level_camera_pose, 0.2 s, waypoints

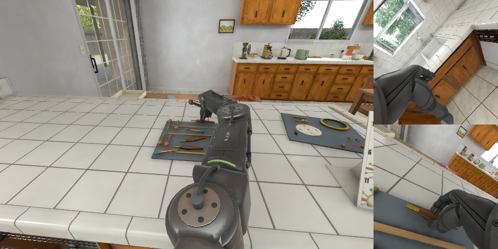R 89 430 798, -16 98 6, 34 0 94, 18, tips 13 24 104, 20 54 105, 5 56 105, -8 33 49, -17 32 45. L -484 182 -350, 0 100 0, 98 0 -22, 81, tips 13 10 103, 18 -89 104, 3 -90 105, -11 -90 102, -24 -88 86. Base. Head -77 30. Camera 470, 0 50 87, 100 0 0
R522608449484598506534500594018t500500500i500500500m500500500r500500500l500500500 L379545163500600500598500478081t500500500i500500500m500500500r500500500l500500500 B500500500 E500500

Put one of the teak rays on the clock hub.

R522595449484598506534500594003t501517494i499491497m500491497 L379546163500600500598500478081
